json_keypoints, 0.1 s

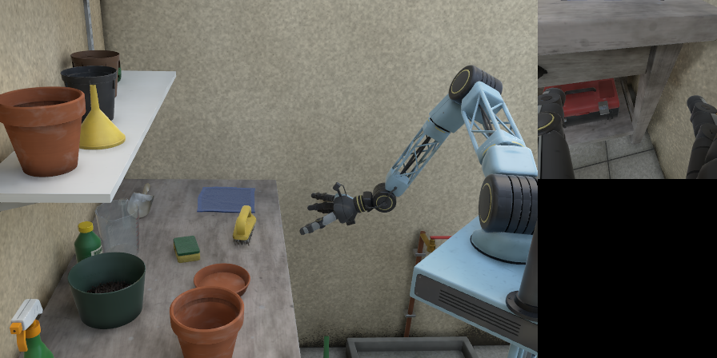R 778 -190 101, 79 46 -41, 50 -86 0, 152, tips 0 -93 176, 30 124 157, 0 91 178, -30 125 157. Camera -246 1177 993, 61 -68 -40, -74 -68 2
{"arm": {"points": [683.6, -245.1, 150.6, 734.6, -115.6, 101.3, 821.5, -264.4, 101.4], "thumb": [0.0, -92.8, 175.9], "index": [30.3, 124.5, 157.1], "middle": [0.0, 90.5, 178.3], "ring": [-30.3, 124.5, 156.8]}}

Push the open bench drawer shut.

{"done": true}
